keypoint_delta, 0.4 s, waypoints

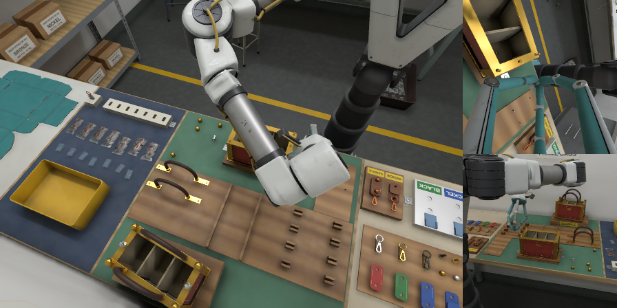R 200 595 390, 21 73 65, 87 -44 21, 5, tips 0 -11 199, 4 2 199, -10 6 199. Base. Camera 740, -3 86 52, 100 4 0

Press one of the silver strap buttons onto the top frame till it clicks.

R532612482518454540510459529t500504499i497499499m505495498 B500500500
